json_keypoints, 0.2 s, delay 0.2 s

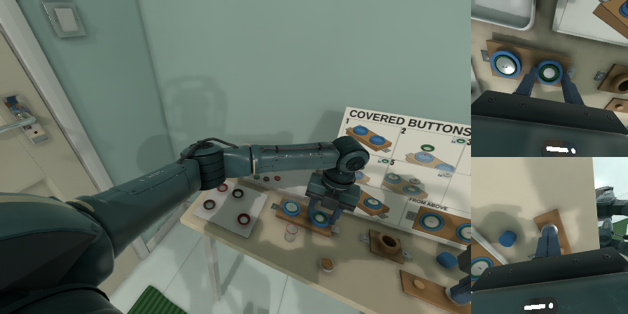R 450 -291 32, 1 0 -100, -99 12 -1, 0. L 510 -12 39, 1 0 -100, 1 -100 0, 48. Base. Camera 106 41 489, 70 37 -60, 47 -88 0
{"right": {"points": [448.7, -290.9, 151.7, 459.5, -291.9, 31.8, 439.6, -289.5, 31.6]}, "left": {"points": [508.9, -11.6, 158.9, 509.8, -45.8, 38.9, 509.5, 22.6, 38.9]}, "base": [0.0, 0.0, 0.000]}

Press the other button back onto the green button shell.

{"right": {"points": [458.0, -249.9, 197.1, 468.3, -250.9, 77.1, 448.2, -249.0, 77.1]}, "left": {"points": [487.5, 18.9, 202.9, 488.7, -31.3, 83.0, 488.1, 68.6, 82.8]}, "base": [0.0, -0.1, 0.000]}
